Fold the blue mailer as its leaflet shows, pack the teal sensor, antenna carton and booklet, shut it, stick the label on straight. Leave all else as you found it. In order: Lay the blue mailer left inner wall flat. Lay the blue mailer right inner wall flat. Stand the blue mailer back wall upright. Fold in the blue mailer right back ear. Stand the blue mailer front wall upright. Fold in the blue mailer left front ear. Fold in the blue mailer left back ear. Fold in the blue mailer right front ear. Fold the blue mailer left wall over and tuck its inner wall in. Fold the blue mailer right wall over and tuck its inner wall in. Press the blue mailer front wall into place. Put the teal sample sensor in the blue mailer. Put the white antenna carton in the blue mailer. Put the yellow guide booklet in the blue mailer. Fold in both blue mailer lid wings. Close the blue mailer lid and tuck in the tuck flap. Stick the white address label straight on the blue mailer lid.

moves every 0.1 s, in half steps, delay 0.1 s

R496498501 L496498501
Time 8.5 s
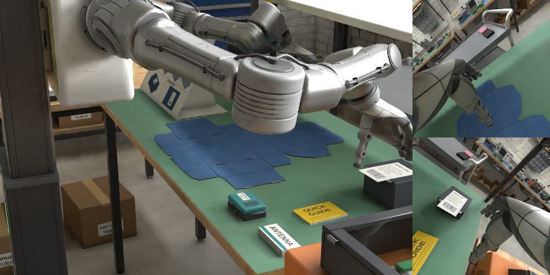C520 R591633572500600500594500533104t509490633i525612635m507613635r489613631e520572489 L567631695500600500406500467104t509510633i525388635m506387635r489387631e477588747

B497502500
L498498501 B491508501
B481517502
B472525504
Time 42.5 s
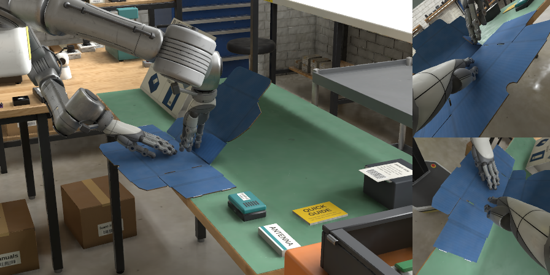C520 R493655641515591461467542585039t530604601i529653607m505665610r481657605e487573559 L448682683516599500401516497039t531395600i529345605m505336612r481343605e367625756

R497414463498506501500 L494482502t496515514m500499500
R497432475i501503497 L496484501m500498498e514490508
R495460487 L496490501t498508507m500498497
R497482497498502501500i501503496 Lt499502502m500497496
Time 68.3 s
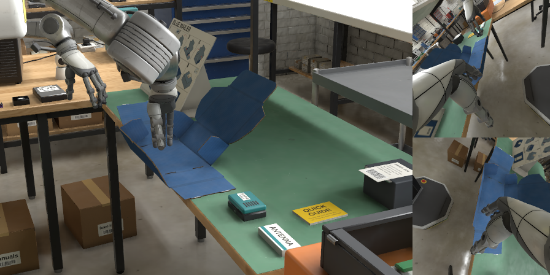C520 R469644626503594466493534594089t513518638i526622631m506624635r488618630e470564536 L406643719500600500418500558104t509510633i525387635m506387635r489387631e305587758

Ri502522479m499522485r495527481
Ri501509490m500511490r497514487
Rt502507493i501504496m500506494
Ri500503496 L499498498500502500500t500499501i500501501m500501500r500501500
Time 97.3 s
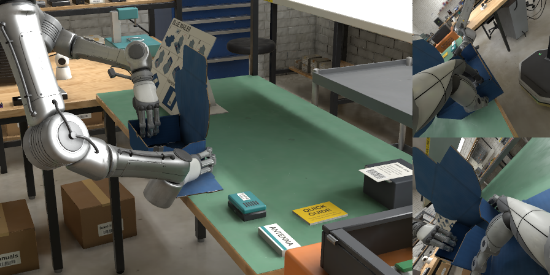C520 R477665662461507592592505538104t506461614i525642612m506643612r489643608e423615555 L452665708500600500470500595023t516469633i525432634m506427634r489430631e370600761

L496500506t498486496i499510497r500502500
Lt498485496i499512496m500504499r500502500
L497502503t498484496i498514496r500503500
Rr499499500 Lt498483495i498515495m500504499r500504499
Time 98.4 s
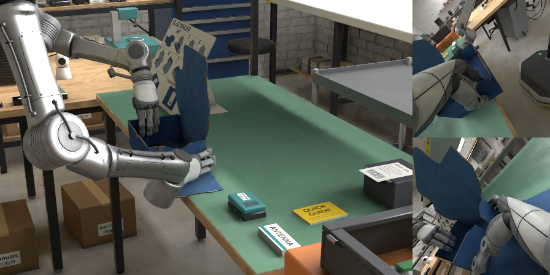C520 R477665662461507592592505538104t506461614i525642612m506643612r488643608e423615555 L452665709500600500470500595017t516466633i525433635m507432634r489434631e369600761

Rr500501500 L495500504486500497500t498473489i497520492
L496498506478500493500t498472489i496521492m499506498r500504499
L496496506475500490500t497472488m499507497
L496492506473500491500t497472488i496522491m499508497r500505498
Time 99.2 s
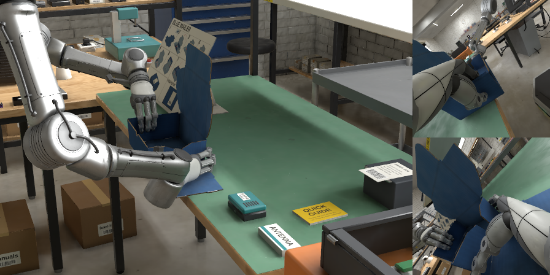C520 R477665662461507592592505539104t506460614i525642612m506643612r489644608e423615555 L451663710510594467471534590004t517459631i524439634m506437633r489437630e361605755

Lt494478491r500503499
Rr499500499 Lt494478491
Lt494478490m500505497
Lt493478490
Lt493478491r500504499
Lt492479491
Lt492479491
Rr498500500 L500498494502500499500t491479491r500504498
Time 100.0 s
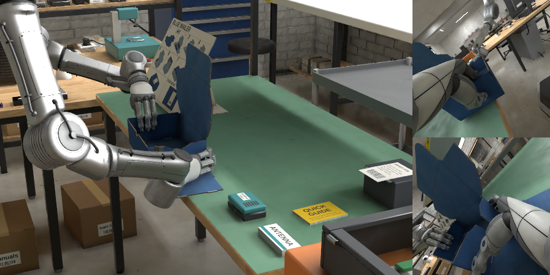C520 R477665662461507592592505539104t506460614i525642612m506643612r489643608e423615555 L451663710511593465472537589005t517459631i524439634m506438633r489437631e361606755

L501502491520502508500t491479491m500505497r500505498
L503506486537502512500t491479491e527478522
L504504488534500511500t491479491r500503499
Rr499500501 Lt491478490i498515493
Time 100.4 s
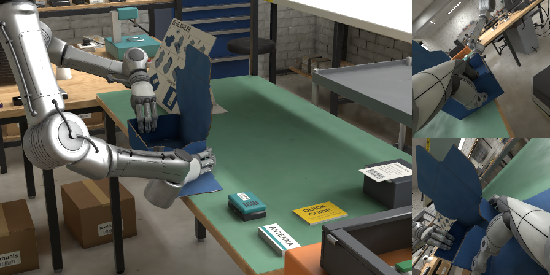C520 R477665662461507592592505539104t506460614i525642612m506643612r488643608e423615555 L451664710506597478471523593004t517460632i524440634m507439632r489439630e363604757

L499492498490500497500t491475490i498516493m499505499
L498488501471500490500t491475490
L497488503461500487500t491475490r500502499
Rt500502502 L495488504459500488500t491475489i496516493r500503499
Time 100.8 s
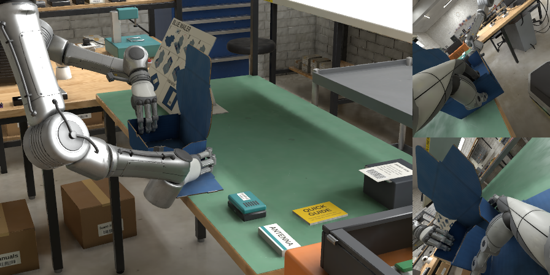C520 R477666662461507592592505538104t506460614i525642612m506643612r488643608e423614555 L452664710507597476471525592004t517460632i526440634m506439633r489439630e363604757

L496492501466500489500t491475490m500506497
L498494501476500492500t491476489m500507496
L500494500485500495500t491475489r500505498
Rr499500500 Lt492474489
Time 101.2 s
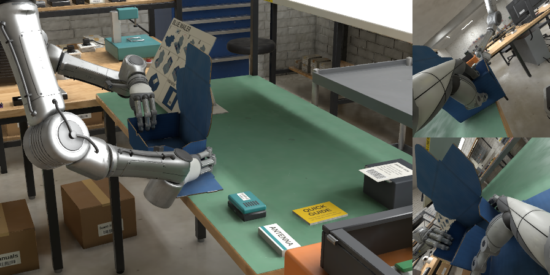C520 R477665662461507592592505539104t506461615i525642612m506643612r489643609e423614555 L451663710514589456473546584006t517461632i525439635m506439633r489438631e360608752

Lt492473489
L499494496493502498500t492473489
Rt500502501 Lt492473489
Rr498500499 Lt492473489
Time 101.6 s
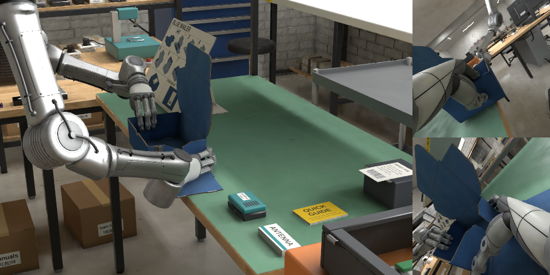C520 R477665662461507592592505538104t506461615i525642612m506643612r489643608e423615555 L451662710514588455473547584006t517462632i525440634m506439633r489439631e360608752

L499496496497500499500t492473489
L500502494515500505500t492473489
L500506489535502513500t492473489
Rr498501500 L501510487548502514500t492473489e526472535
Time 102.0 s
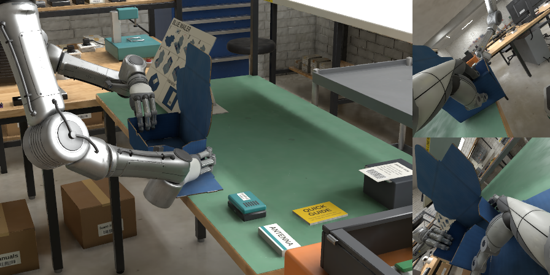C520 R477665662461507592592505539104t506461615i525642612m506643612r489643608e423614555 L451663710511592463472539588005t517461632i525441634m506440633r489439630e361605755

Rr498501500 L503510486552500515500t492473489i497515494e538472533
Rr498501500 L501510487545500513500t492473488i497514494
Rr498501500 L502512489537500512500t492472488i498513494m500504498
L502516493527500509500t492471488
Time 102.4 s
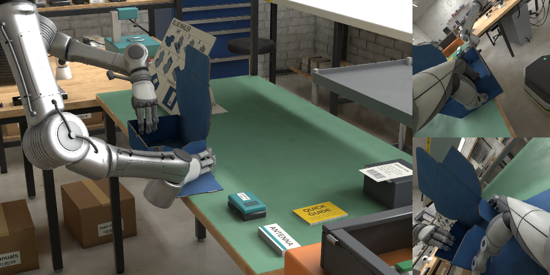C520 R477666662461507592592505539104t506461615i525642612m506643612r488643608e423615555 L451665709502600493470507595004t517462633i524442634m506441631r489441629e367601760

L500518494519500506500t492471488i498512495
L498520494517500504500t503469486i497514494m500501500r500500501
L499520496515500505500t503469486
Rt500501501r500499500 Lt503469486
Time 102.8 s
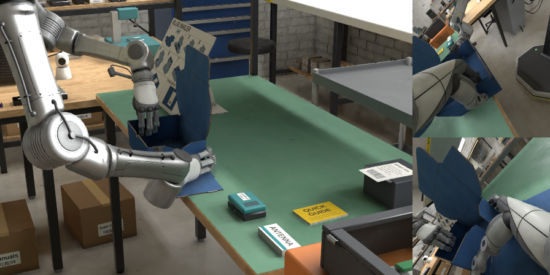C520 R477665662461507592592504539104t506461615i525642612m506643612r488644608e423615555 L452665709497600509470490595004t517462633i525443633m506442631r489442629e373598762

L499518498503502501500t503469486r500502500
Lt503469486i496513494
Lt503469486
Lt503469486r500502499
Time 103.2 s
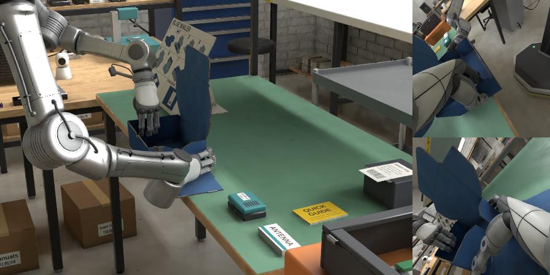C520 R477666662461507592592505538104t506461614i525642612m506643612r488643608e423615555 L452665709496599513470487594004t517462633i525443633m506442631r489442630e375597762

Rr500500501 L499518498t503469486
Lt502476491i499510496m500501500
Lt501492498i500504499r500501500
Lt500501500i500499500m500499500r500499500
Rr499500500
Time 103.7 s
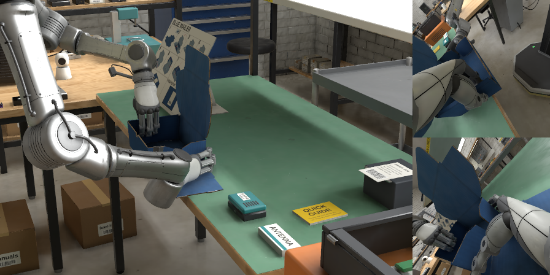C520 R477666662461507592592505538104t506461614i525642612m506643612r489643609e423615555 L452666709496599513470486595005t516464633i524442633m506442631r489443630e375598762

Li500499500m500498500r500498500
Lt500499499i500499500m500498500r500498500
Lt500501499i500497500m500497500r500496500
Lt499505500i500489501m500492502r500490501
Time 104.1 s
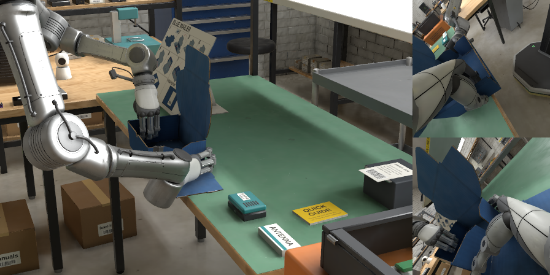C520 R477666662461507592592505538104t506461614i525642612m506643612r489643609e423615554 L452668709496599513470486595010t516466633i523441634m506440631r489441630e375598761

Lt499508501i501486502m500488503r500490501
Rr499499499 Lr500489501
Lt499503501m500493502r500492501
Li501498500
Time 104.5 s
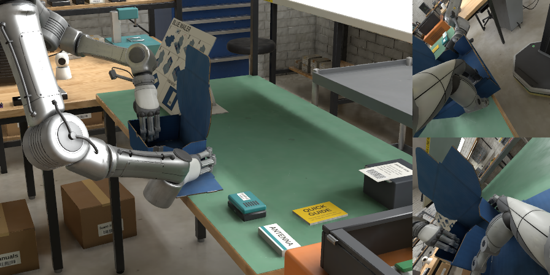C520 R477665662462507592592505538104t506461615i525642612m506643612r489642608e422615555 L452668709496599513470486595030t515474634i524427635m506428634r489427631e374598761

Lm500498501
Lr500499500
Rr500501500
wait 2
Rr499500501 L494482500493498498500t500501500i500499500m500499500r500499500
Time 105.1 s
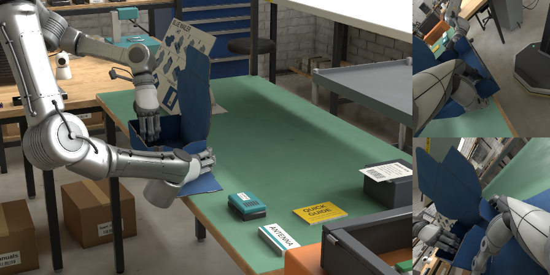C520 R477665662462507592592505538104t506461615i525642612m506643612r489643608e423615555 L452668709496599513470486595031t515473634i525426635m506426635r489425632e374598761

L489462500485498495500
Rr499500501 L488450502481498494500i500499500m500499500
L494444500483498494500i500499500
L499432503
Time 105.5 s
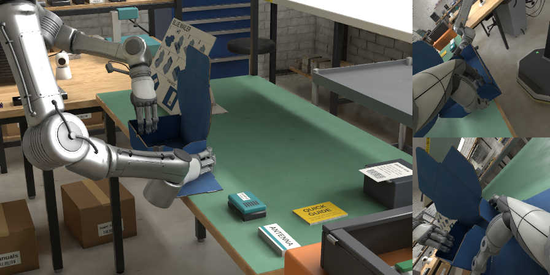C520 R477665662462507592592505538104t506461615i525642612m506643612r489644608e422615555 L450660708499600503469497595033t515474634i525425635m506425635r489424632e370597763

L506426504
L515446518498500501500
L523476532
L524492542
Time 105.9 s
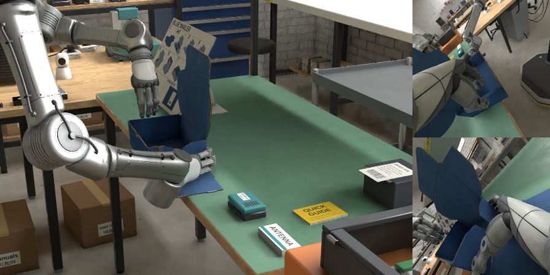C520 R477665662462507592592505538104t506461615i525642612m506643612r489644608e423615555 L453648712500600500468500595033t515474634i525424635m506425635r489424632e370593768

L519500540
L509512524
L503520507
Rr499499500 L499520498
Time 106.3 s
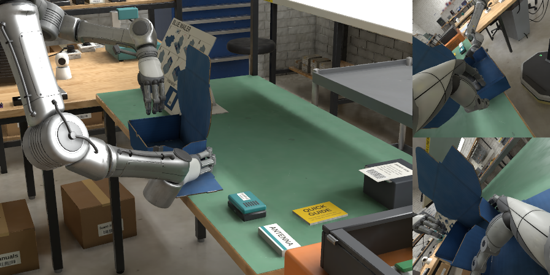C520 R477665662462507592592505538104t506461615i525642612m506643612r489644608e422615555 L456650717500600499468501595033t515474634i525424635m506425635r489424632e371592768

L497518499
L497514499
L498516501m500499501
R500502500 L498516501
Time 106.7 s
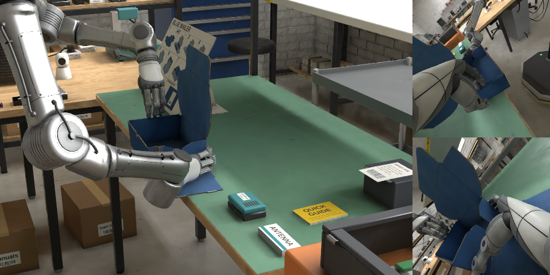C520 R477665662462507592592505538104t506461615i525642612m506643612r488643608e423615555 L456652717500600499469501595032t515474634i525425635m506426634r489424632e371593767

L496518501m500498502
Lm500497502
Li500498501
Rt500501500r500501500 Lm501496503
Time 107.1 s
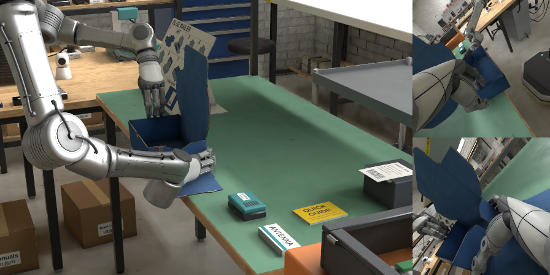C520 R477665662462507592592505538104t506461615i525642612m506643612r488643608e423615555 L456652717501600498469502595032t515474634i525426635m506426634r489424632e371593767

Lm501495503
Lm501495504
Li500497501m500494504
L496516501
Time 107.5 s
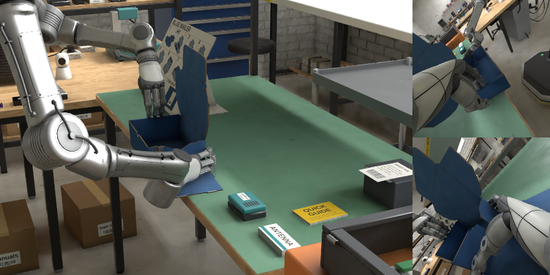C520 R477665662462507592592505538104t506462615i525642612m506643612r489644608e423615555 L456652717501600498469502595032t515474634i525425635m506426634r489424632e371593767

Li499497501
Rt500500499r499499500 L496514501m501493504
Rt500499499 L497500503i499496501
R498502501 L497484503i500497501m501493504
R491500499 L498474501i501500500m500493503
R487498494 L499472498t500501500m500498500r500499500
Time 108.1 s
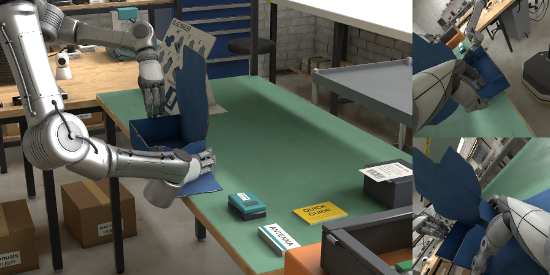C520 R477666662462507592592505538104t506461615i525642612m506643612r489643608e423615555 L456651718500600499468501595036t515474634i524422636m507421637r489424632e371593768

R498498488504502500500 L500482494t500503500i500500499m499501498r500497500
R512496481503502501500 L502494489t500501500i500501499m500504497r500499500
R523492466492500496500 L504500482t499504500i500497500m500500498r500497500
R528486449480498492500 L507500478t500501500i500499500m500501499r500499500
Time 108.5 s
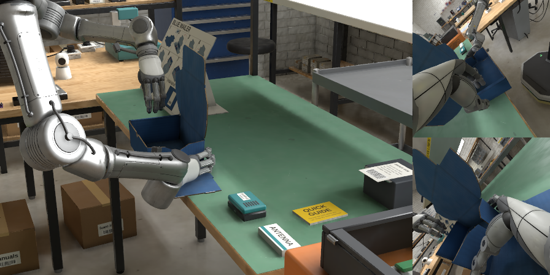C520 R477665661462507592593505537104t506461615i525642612m506643612r488643608e421615553 L456647717500600500468500595038t514476634i525423635m507421636r489422632e372591769

R527476434472498489500r501500500 L505498474500498500500t499505500i500495500m500496500r500495500
R525468424468498489500 L506498470t500501500i500499500m500499500r500499500
R526458409465496487500e574390395 L505500468t499504500i500496500m500496500r500496500
R525452401465496485500e582368401 L507500467t500501500i500499500m500499500r500499500
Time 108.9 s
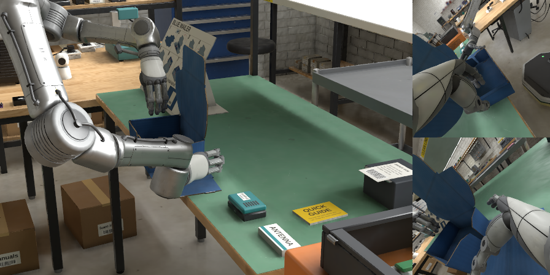C520 R483662648463526589593506537104t506461615i525642612m506643612r489643608e430603537 L458648712500600500468500595044t514479634i525419635m507419635r489418632e375592767

R516454413465492481500 L507500467500498500500t499504500i500496500m500496500r500496500
R505464434466486477500 L506500466t500501500i500499500m500499500r500499500
R495476446467478470500 L505500468t499504500i500496500m500496500r500496500
R488482451470472464500 L506500470t500501500i500499500m500499500r500499500
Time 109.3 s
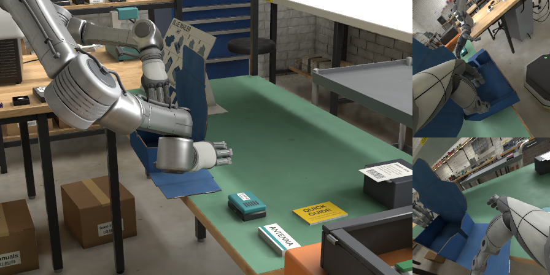C520 R487654630464552578591503541104t506461615i525642612m506643612r489643608e446576521 L460648705499600500467500594049t513482634i525416636m507416635r489416632e378594765

R482486453471468462500 L506500470t499504500i500496500m500496500r500496500
R478486453469466463500 L505500473499498498500t500501500i500499500m500499500r500499500
R474488452469466463500 L504500477t499504500i500496500m500496500r500496500
R471486451468466461500 L504502482500498500500t500501500i500499500m500499500r500499500
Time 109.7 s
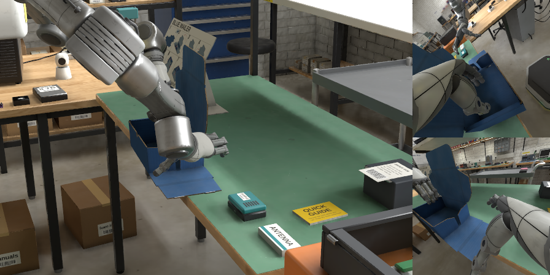C520 R483652617468578553578490562104t506461615i525642612m506643612r489643608e461550519 L462648698500600500466500594055t513485634i525413636m507413635r489413632e381595761

R465486451468466461500 L503504486t499504500i500496500m500496500r500496500
R460486451468466461500 L502512493t499507500i500494500m500494500r500494500
R454488451467466463500 L499544496t498510500i500490500m500491500r500490500
R450490452467466463500 L497576499t499509500i500491500m500491500r500491500
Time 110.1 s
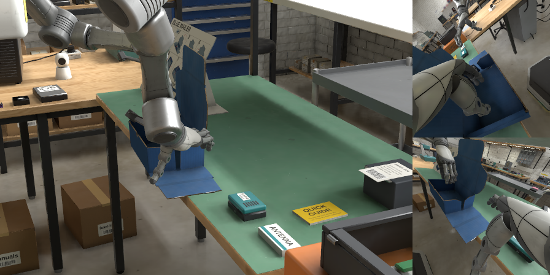C520 R477650606484594529558485580104t506461615i525642612m506643612r489643608e470532524 L463651696499600500465500594066t512490634i525408636m507408635r489407632e382597759

R450492459470470466500e524458523 L497580499
R453494466475474473500 L496564501
R469496480484484485500 L496534501
hold
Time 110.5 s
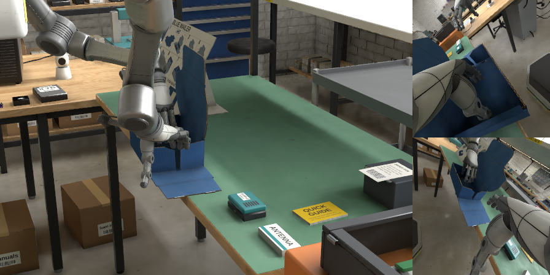C520 R470649597502599511540489591104t506461615i525642612m506643612r489643608e472526526 L463664695499600499466500594080t511497634i525401636m507400635r489400632e382601755

hold
hold
hold
hold
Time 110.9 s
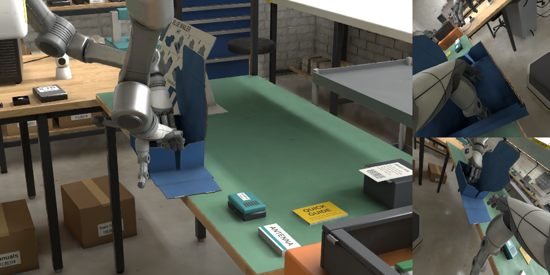C520 R468649596503600508537491592104t506461615i525642612m506643612r489643608e473525527 L463666695499600500465500594081t511497634i525401636m507400635r489400632e381601754

R494498502
hold
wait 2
Rt500503503i500501500
Rt504531517i501505498m500504501r499501500
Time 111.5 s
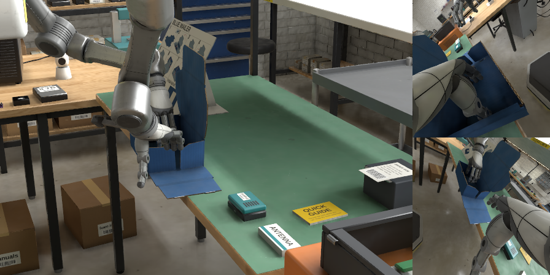C520 R468649596503600508537491592104t506461615i525642612m506643612r489643608e473525528 L463666695499600500465500594081t511497634i525401636m507400635r489400632e381601754

Rt510576522i502508497m499513501r498502502
Rt518613502i503507496m499522496r495509499
Rt520611474i503507495m499519494r493512497
Rt515573467m499507500r494508497
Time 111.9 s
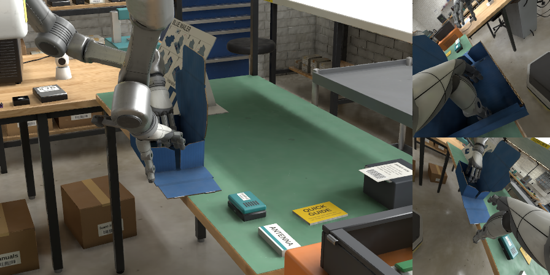C520 R468649596503600508537491592090t518550635i527650608m505662610r485650608e473525528 L463666695499600500465500594081t511497634i525401636m507400635r489400632e381601754

Rt508534475i501504497m499498504r497502501
Rt503512488m500499502r499501500
Rt501505494
R497500503t501503497
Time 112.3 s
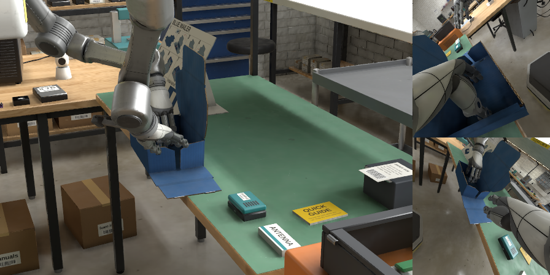C520 R468649596503600508537491592041t530602603i529655604m505665611r481656606e473525528 L463666695499600500465500594081t511497634i525401636m507400635r489400632e381601754

R495500508503498501500
R489502517507496502500
R482504526510494503500
R473506536513490506500
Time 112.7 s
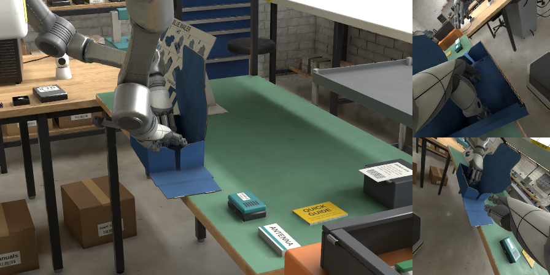C520 R466650599502599512535488593040t530605601i529655604m505666610r481656606e473528528 L463666695499600500465500594081t511497634i525401636m507400635r489400632e381601754

R466506547518488508500
R460508553522486509500
R452508559523484511500
R443506564526482512500
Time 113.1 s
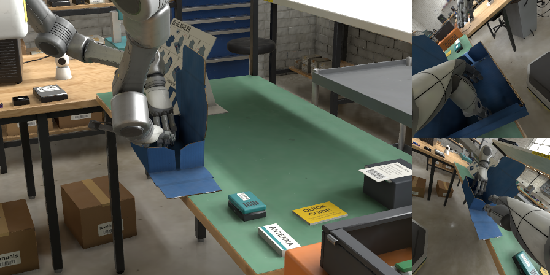C520 R460651609494597523528479594040t530605601i529655604m505666610r481656606e472534527 L463666696499600500465500594081t511497634i525401636m507400635r489400632e381601754

R437502566526482514500
R433500566526482514500
R430498565526482514500
R431498560524482512500e445586478
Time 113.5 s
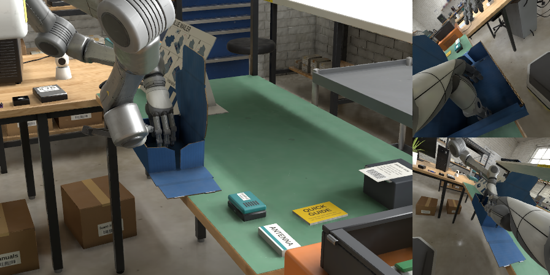C520 R447652623481591538518465592040t530605601i529655604m505666610r481656606e468547525 L463666695499600500465500594081t511497634i525401636m507400635r489400632e381601754

R434496552521484509500e433588474
R439496542517488504500e424584473 L496498501
R445498536513494501500e416580474
R457500527e407574475
